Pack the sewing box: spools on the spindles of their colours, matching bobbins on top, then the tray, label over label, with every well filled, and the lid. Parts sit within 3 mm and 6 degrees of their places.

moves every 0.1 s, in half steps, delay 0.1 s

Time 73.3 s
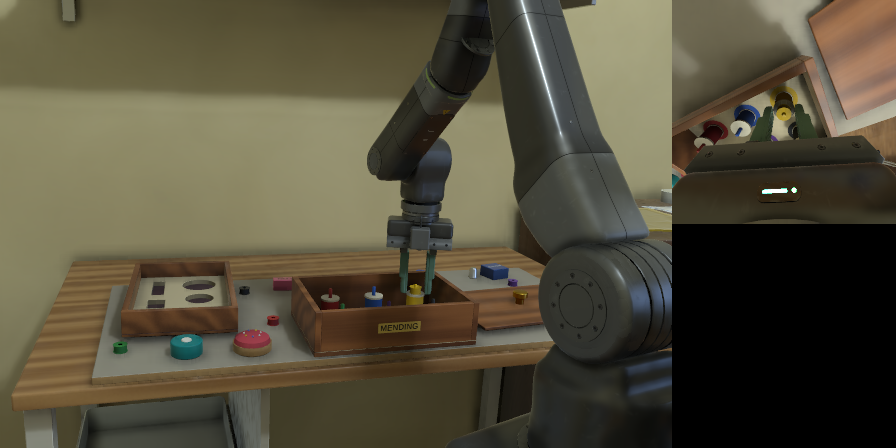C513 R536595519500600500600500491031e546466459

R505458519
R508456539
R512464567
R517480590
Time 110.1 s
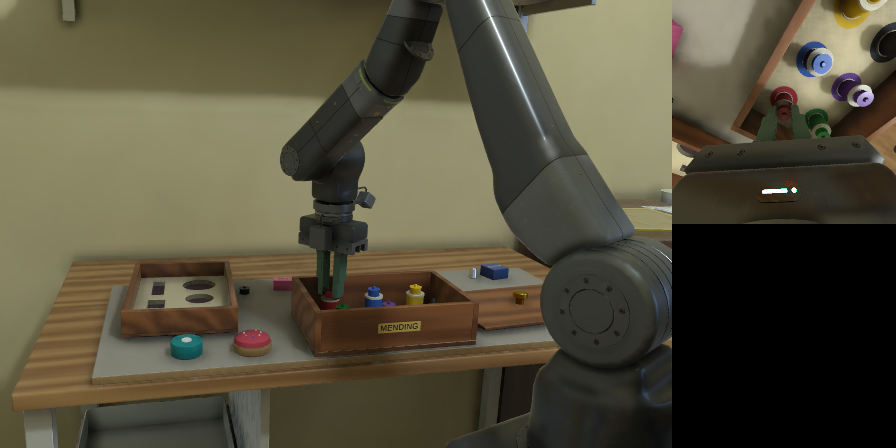C513 R498595508500600500582500442019e529469452

hold
hold
R501498498500500500512
hold
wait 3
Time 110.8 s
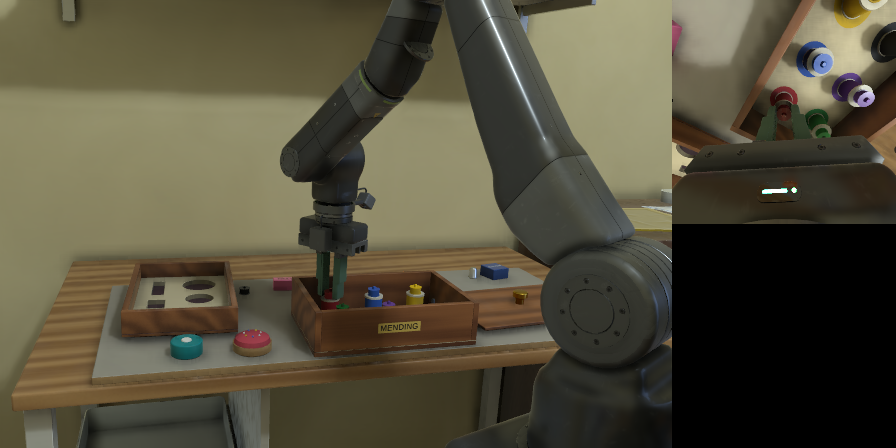C513 R498595508500600500582500442029e529469452

hold
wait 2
R500488500
R500474500
R496456505500502500500
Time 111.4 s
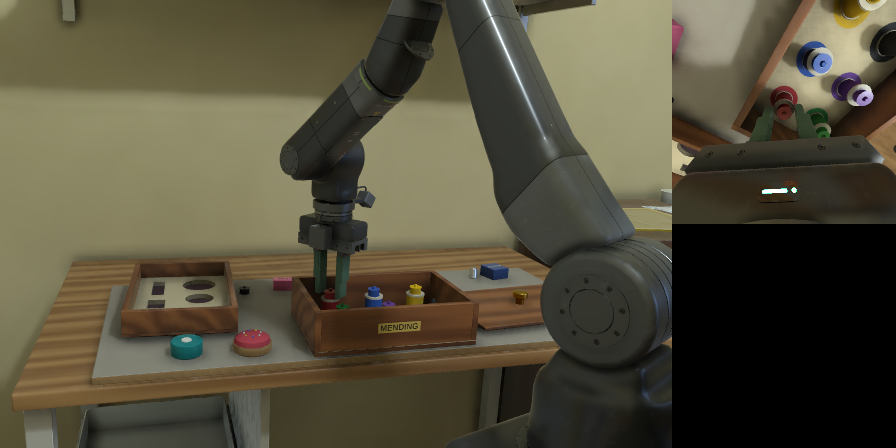C513 R498593509500600500582500442031e529469452

R487444510500506500508
R472446524500512500500
R455456536500516500500
R437480553500522500500
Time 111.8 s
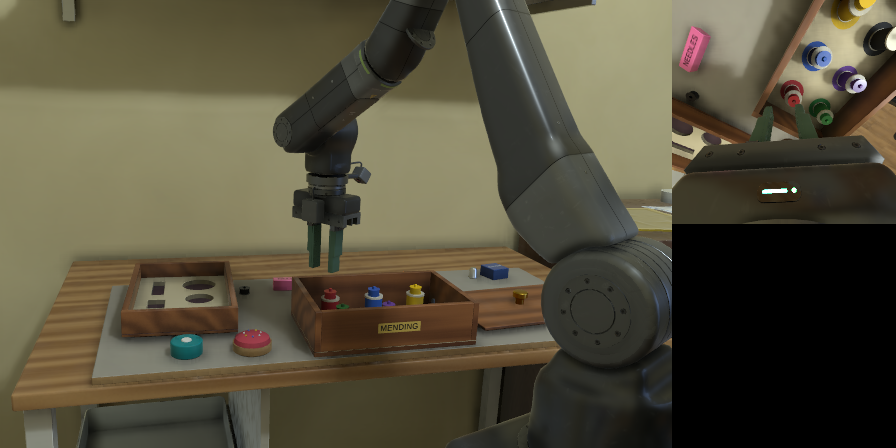C513 R494583512500600500578500437031e531467450

R424502563500528500500
R418520568500530500500
R415526569502530501500
R418532568502530501500
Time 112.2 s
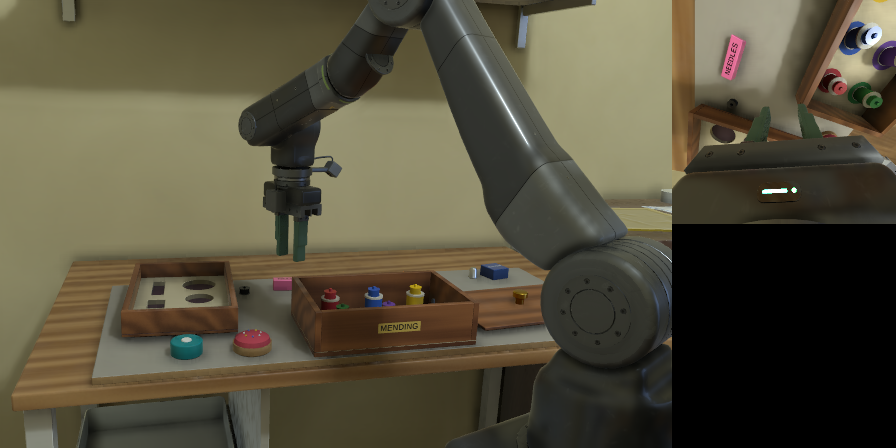C513 R477584526500600500564499423039e522476458

R420534565502530501500
R431534558502526501500
R444528548502520501500
R462520534502514501500
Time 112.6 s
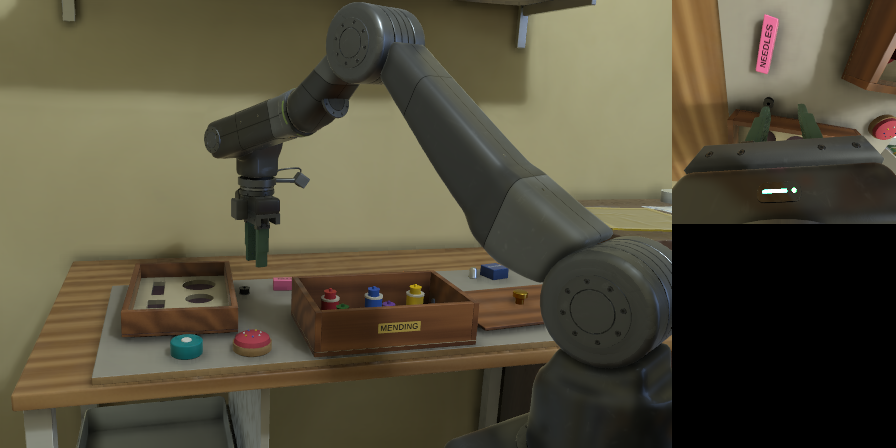C513 R461591539500600500547500412039e510493468

R476512522502510501500
R488504509
hold
hold
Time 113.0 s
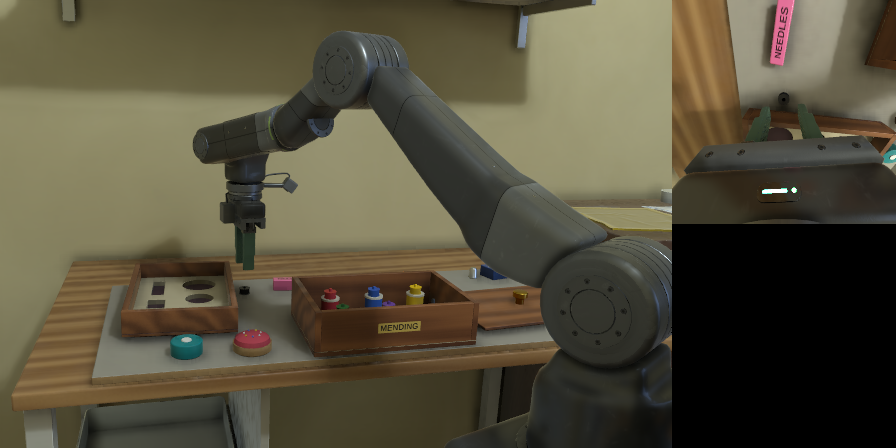C513 R456594544500600500542500409039e506502472

hold
R502520501
R502540501
R502552501
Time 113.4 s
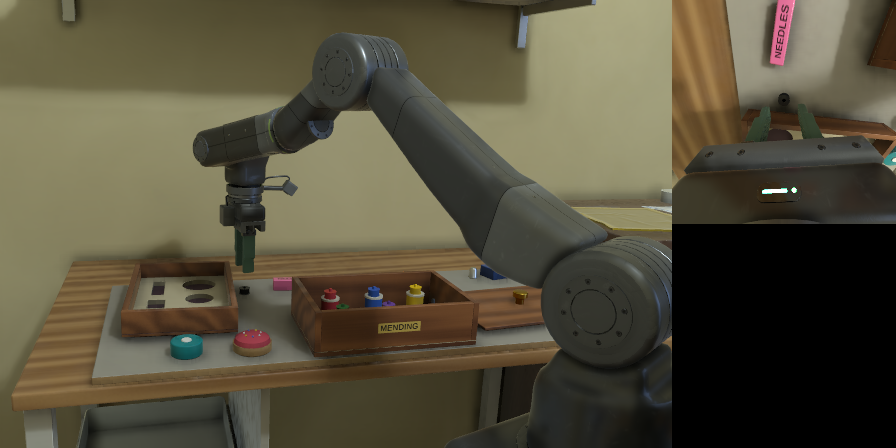C513 R456597544500600501542500409039e506502472

R501546498
R502536497
R501522498
R502510501
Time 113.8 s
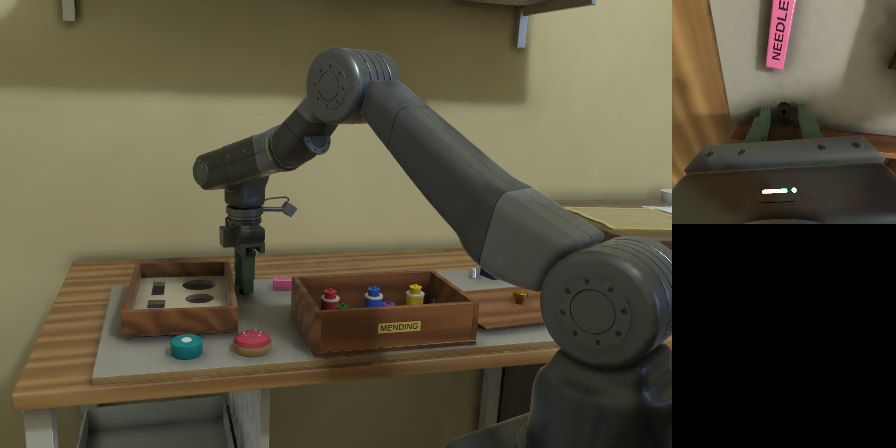C513 R456606544500600500542500409039e504507474

hold
hold
R502498497500500500476
hold
R501500498
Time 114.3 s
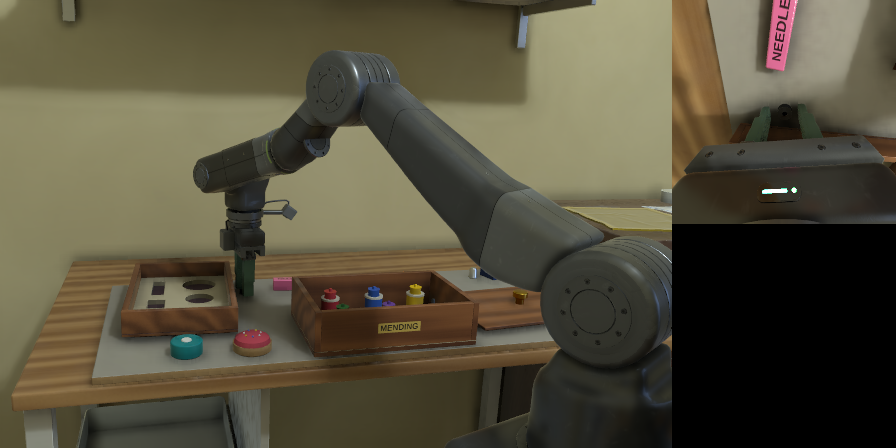C513 R456607544500600500542500409039e504508474

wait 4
R501498498500500500495
hold
hold
R507488498500500500490
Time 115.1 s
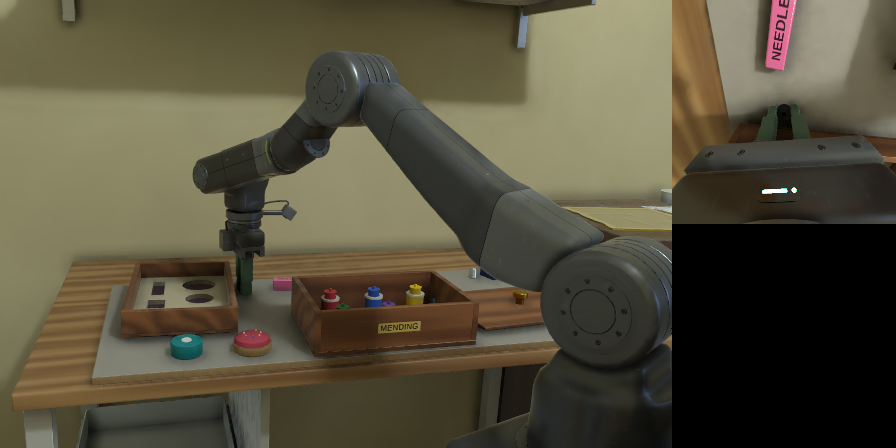C513 R456607544500600500542500409019e503508474

R512478494499498502500
R525464487499496502500
R540454480500494500500
R560446470500490500500
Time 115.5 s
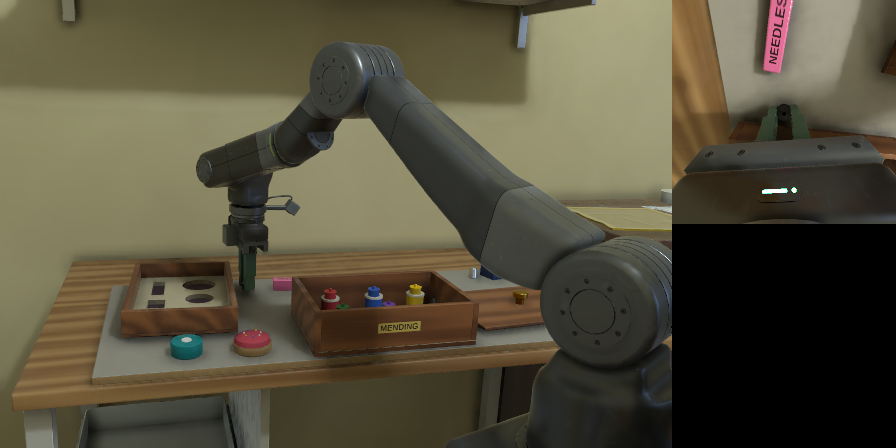C513 R458603542500600500543500410019e506504473

R573444463500488500500
R584448458500486500500
R589456455498484499500
R593468453498484499500
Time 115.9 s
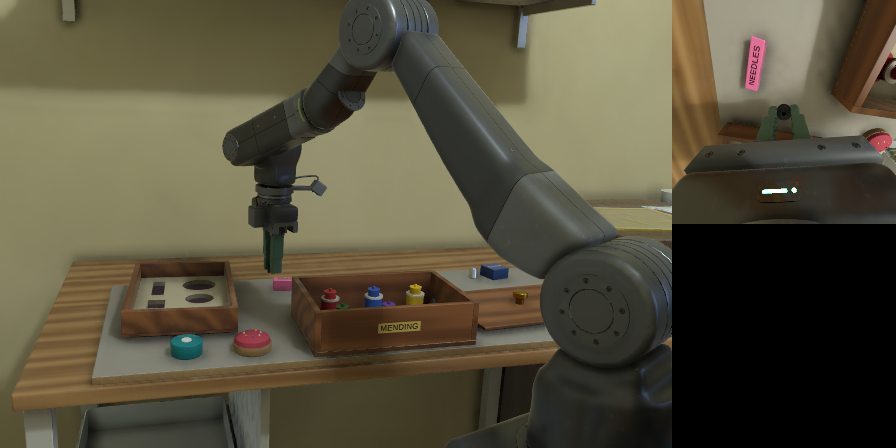C513 R473592535499600500551501414019e516487467

R596478450500482500500
R597486448501482498500
R599492449500484497500
R597496451498484499500
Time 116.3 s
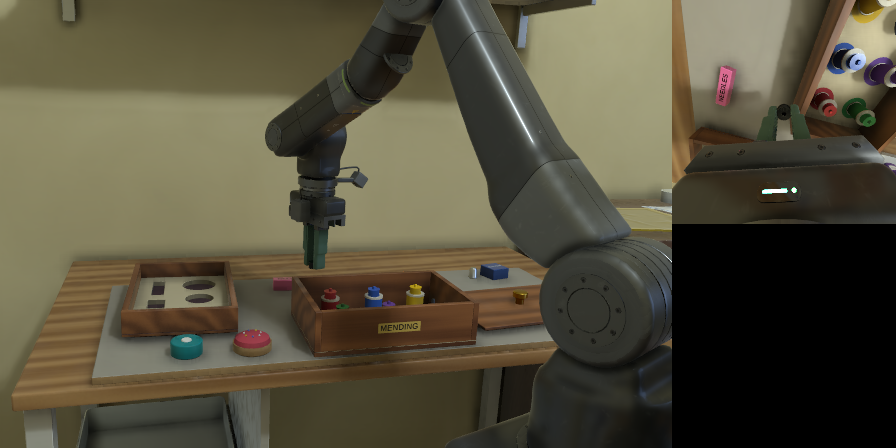C513 R493587525499600501561501421019e528473459

R599498449500482500500
R599500449500482500500
R599500449498482499500
R599500449498484499500
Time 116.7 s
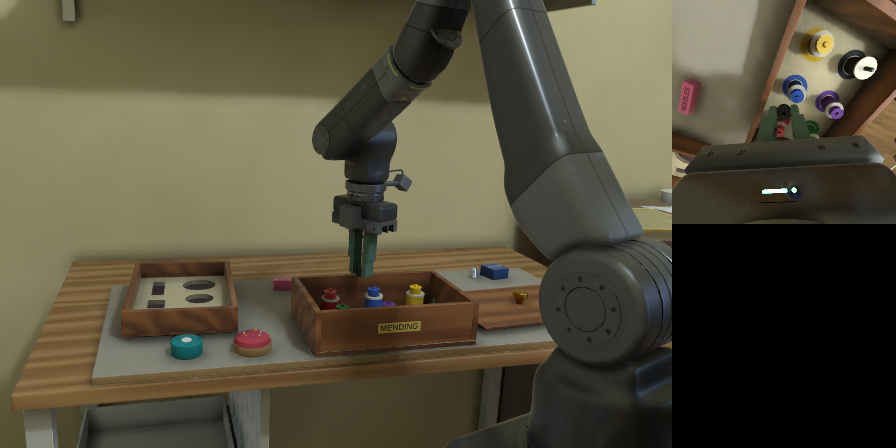C513 R514587514499600501571501429019e539464452

R596500450501484498500
R584502456501486498500
R569502465500488500500
R549500475498492499500
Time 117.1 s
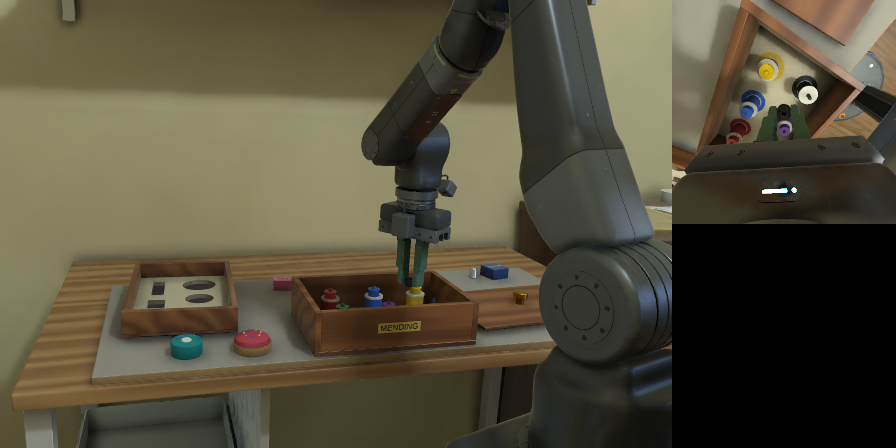C513 R533587504500600501579501438019e549459445

R530498483498494499500
R514500491
hold
hold
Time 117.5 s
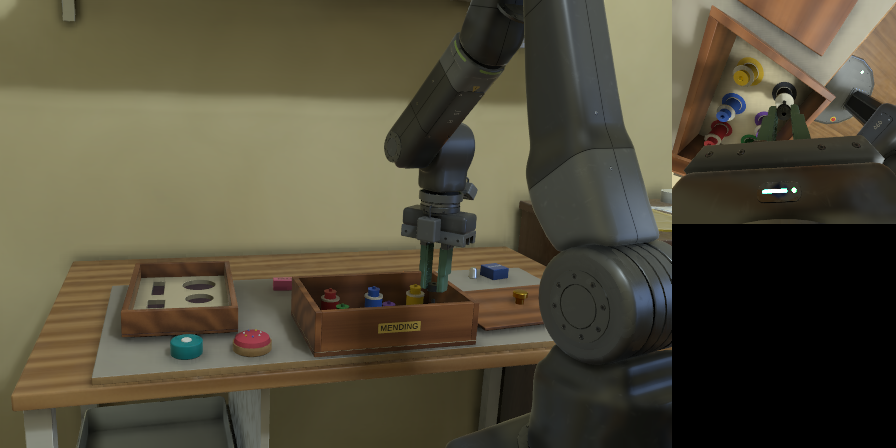C513 R541588500500600500581500442019e553457443

hold
R500506500
R500514500
R500518497
R500518497
